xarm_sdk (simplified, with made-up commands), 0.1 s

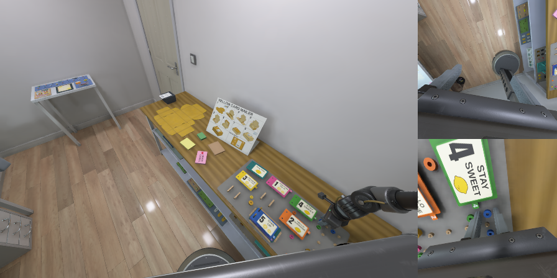R 251 -605 21, 0 0 -100, 55 -84 0, 27. L 349 468 570, 0 0 -100, 0 -100 0, 110. Base. Head -7 46. Camera 130 -10 819, 69 -9 -72, -12 -99 0
right.set_servo_cartesian([251.0, -605.1, 21.3, 180.0, -0.2, 33.3])
right.set_gripper_position(209)
left.set_servo_cartesian([348.5, 467.8, 570.0, 180.0, 0.0, 0.0])
left.set_gripper_position(850)
base.move(0.0, 0.0, 0.0)
head.move(-7.1, 45.9)

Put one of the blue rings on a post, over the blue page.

right.set_servo_cartesian([251.1, -604.9, 21.4, 180.0, -0.3, 33.3])
right.set_gripper_position(93)
left.set_servo_cartesian([348.7, 467.9, 569.9, 180.0, 0.0, 0.0])
